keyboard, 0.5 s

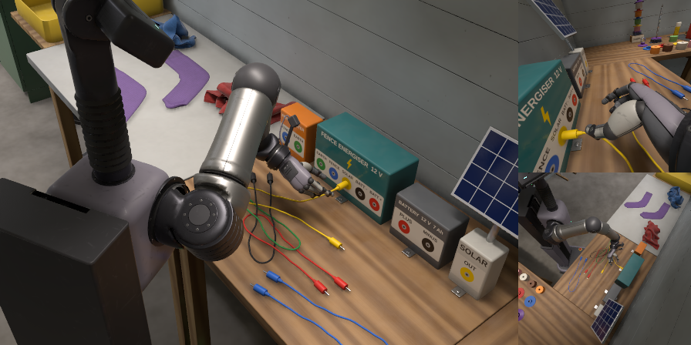R 160 882 1041, 80 57 21, 21 6 -98, 31, tips 13 9 104, 13 69 105, 5 37 62, -9 34 56. Base. Camera 974, 0 63 78, 100 0 0

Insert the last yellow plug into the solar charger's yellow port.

> a7 f11 s25 k1 e29 j5
